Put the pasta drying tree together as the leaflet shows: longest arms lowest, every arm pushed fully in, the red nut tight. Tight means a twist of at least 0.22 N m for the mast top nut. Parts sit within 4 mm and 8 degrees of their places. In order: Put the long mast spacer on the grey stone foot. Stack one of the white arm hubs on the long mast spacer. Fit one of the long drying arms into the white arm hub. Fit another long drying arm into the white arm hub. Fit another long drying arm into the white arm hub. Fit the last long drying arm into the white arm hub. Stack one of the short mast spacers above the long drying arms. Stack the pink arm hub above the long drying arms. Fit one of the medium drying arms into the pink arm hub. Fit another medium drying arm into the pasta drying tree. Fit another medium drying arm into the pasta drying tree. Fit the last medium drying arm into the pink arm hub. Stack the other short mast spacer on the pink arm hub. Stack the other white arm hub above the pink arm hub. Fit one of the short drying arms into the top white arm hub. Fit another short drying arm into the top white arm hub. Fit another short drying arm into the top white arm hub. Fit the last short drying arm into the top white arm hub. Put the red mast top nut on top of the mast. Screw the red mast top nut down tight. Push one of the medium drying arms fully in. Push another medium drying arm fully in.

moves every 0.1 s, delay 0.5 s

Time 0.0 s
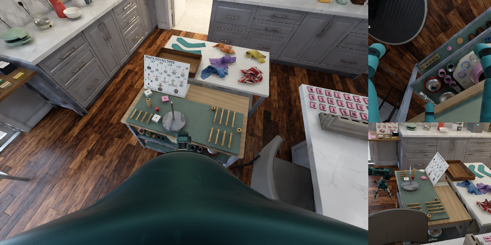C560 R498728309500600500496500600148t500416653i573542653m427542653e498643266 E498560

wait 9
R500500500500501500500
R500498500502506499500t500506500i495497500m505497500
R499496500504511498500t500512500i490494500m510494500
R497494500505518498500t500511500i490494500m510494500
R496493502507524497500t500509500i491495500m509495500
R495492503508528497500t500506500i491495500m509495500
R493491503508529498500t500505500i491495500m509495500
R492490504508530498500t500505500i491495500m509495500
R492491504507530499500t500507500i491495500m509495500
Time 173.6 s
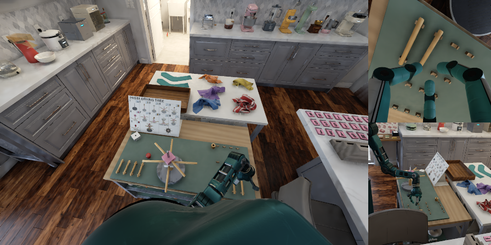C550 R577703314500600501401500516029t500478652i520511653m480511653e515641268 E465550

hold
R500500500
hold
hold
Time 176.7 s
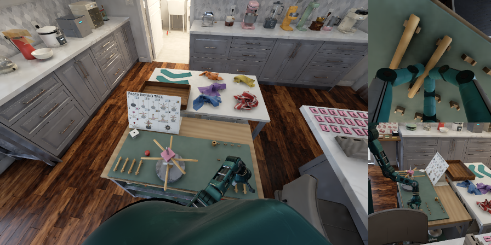C550 R577714315500600500401500516006t500482652i506504648m493504648e517640270 E465550

R464471483504499508500
R454475478504497510500
R448479476503496511500
R445482476502495512500
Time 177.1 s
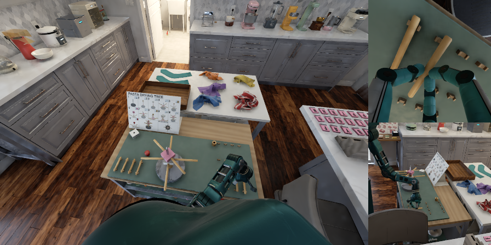C550 R575705314499600501401498515006t500482652i506504648m493504648e514642266 E465550

R443485477502495512500
R442487477502495512500
R441488478502495512500
R440488480502495513500
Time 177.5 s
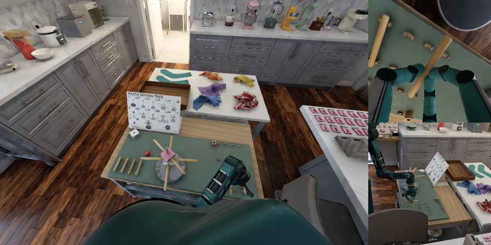C550 R557694306487599507402486511006t500482652i506504648m493504648e504647255 E465550

R439488482502494513500
R438487485502494513500
R438487490502494513500
R438486496503494514500
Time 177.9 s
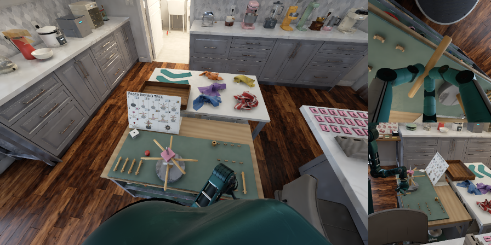C550 R533688296471595508404471504006t500482652i506504648m493504648e493649243 E465550

R439485503504496514500
R442483509505500513500
R446482515506504513500
R452483519506510514500
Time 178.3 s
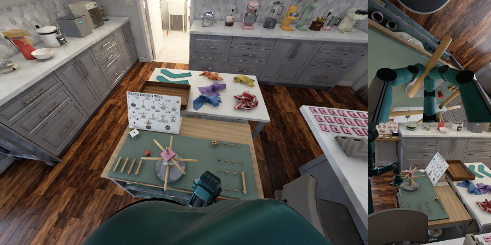C550 R508682290455589508411456495006t500482652i506504648m493504648e486648232 E465550

R458486522504516514500
R464490524502520514500
R470492525501522514500
R475495525500523514500
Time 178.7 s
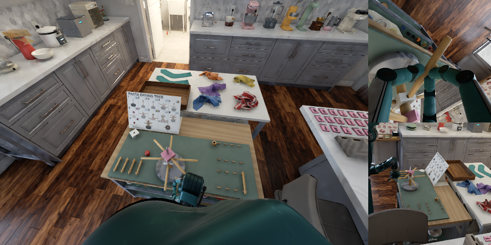C550 R486676292442581512418443490006t500482652i506504648m493504648e487647227 E465550

R479498526499524515500
R483500526499524515500
R487501523498522514500
R491502519498518512500
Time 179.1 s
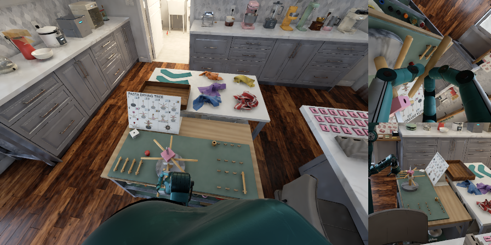C550 R468670303433567533431428507006t500482652i506504648m493504648e491647226 E465550

R495502514498514509500
R497501508498509505500
hold
hold
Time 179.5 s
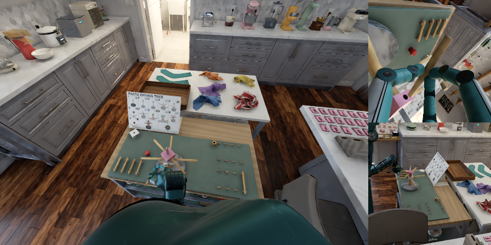C550 R461669313435554554452416528006t500482652i506504648m493504648e493647226 E465550

hold
R501500501500500501500
R501500503500502501500
R502500504501503501500
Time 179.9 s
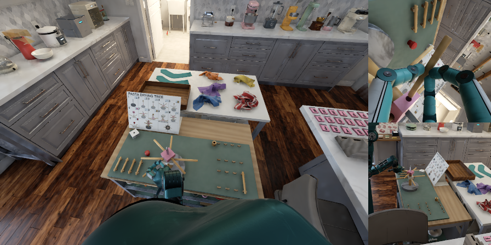C550 R459670318439551561464414536006t500482652i506504648m493504648e493647227 E465550

R502500505501503500500
R502500504
R502499503
R503500503
R503500503
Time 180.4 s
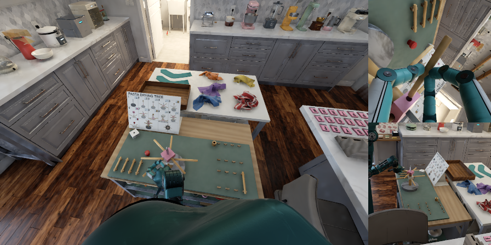C550 R459669318440550562466413536006t500482652i506504648m493504648e493647227 E465550

R504500503
R504500503
R504500503500499500500
R505500503
